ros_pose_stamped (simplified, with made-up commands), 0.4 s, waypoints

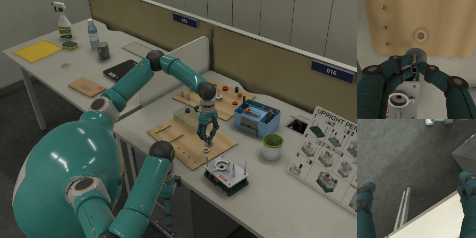R 343 -265 225, 0 0 -100, 0 100 0, 126, tips 0 -75 146, 12 74 147, -12 74 147. L 525 209 111, 0 -2 -100, 84 55 -1, 4, tips 0 10 145, 12 -12 146, -12 -10 147. Base. Camera 389 -1113 1196, 1 81 -59, 100 -6 -7
right_pose: {position: {x: 0.3427, y: -0.2649, z: 0.2251}, orientation: {x: 0.000, y: 1.000, z: 0.000, w: 0.001}}
right_gripper: {position: 0.1261}
right_thumb: {thumb_x: 0.0000, thumb_y: -0.0749, thumb_z: 0.1456}
right_index: {index_x: 0.0115, index_y: 0.0736, index_z: 0.1467}
right_middle: {middle_x: -0.0115, middle_y: 0.0736, middle_z: 0.1467}
left_pose: {position: {x: 0.5254, y: 0.2093, z: 0.1107}, orientation: {x: 0.476, y: 0.879, z: -0.006, w: 0.006}}
left_gripper: {position: 0.0037}
left_thumb: {thumb_x: 0.0000, thumb_y: 0.0096, thumb_z: 0.1452}
left_index: {index_x: 0.0115, index_y: -0.0121, index_z: 0.1459}
left_middle: {middle_x: -0.0115, middle_y: -0.0102, middle_z: 0.1467}
base: {forward: 0.0000, left: 0.0000, turn_left: 0.000}

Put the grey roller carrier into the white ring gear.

right_pose: {position: {x: 0.3428, y: -0.2652, z: 0.2251}, orientation: {x: 0.000, y: 1.000, z: 0.000, w: 0.001}}
left_pose: {position: {x: 0.5503, y: 0.1235, z: 0.1524}, orientation: {x: 0.496, y: 0.868, z: -0.016, w: 0.006}}
left_gripper: {position: 0.0005}
left_thumb: {thumb_x: 0.0000, thumb_y: 0.0038, thumb_z: 0.1424}
left_index: {index_x: 0.0115, index_y: -0.0080, index_z: 0.1443}
left_middle: {middle_x: -0.0115, middle_y: -0.0054, middle_z: 0.1444}
base: {forward: 0.0001, left: -0.0001, turn_left: 0.000}
